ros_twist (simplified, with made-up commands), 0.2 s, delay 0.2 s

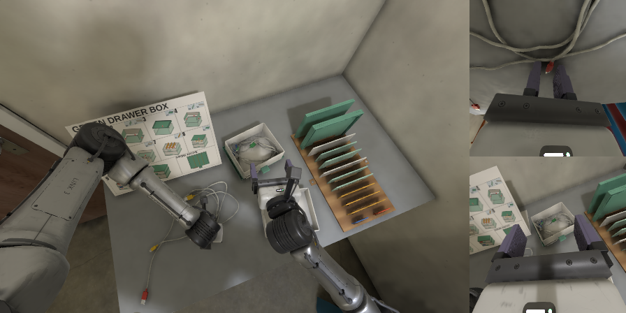R 439 -14 267, 87 38 -32, 40 -91 0, 85. L 244 115 21, -1 0 -100, 26 -97 0, 25. Base. Head 17 66. Camera 217 18 803, 39 12 -91, 29 -96 0

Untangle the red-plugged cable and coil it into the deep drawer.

right_twist: {linear: {x: 0.000, y: 0.000, z: 0.000}, angular: {x: 0.00, y: 0.00, z: 0.00}}
right_gripper: {position: 0.085}
left_twist: {linear: {x: 0.000, y: -0.001, z: -0.002}, angular: {x: 0.01, y: -0.01, z: 0.00}}
left_gripper: {position: 0.000}
cmd_vel: {linear: {x: 0.000, y: 0.000}, angular: {z: 0.00}}
head: {pan: 0.00, tilt: 0.00}
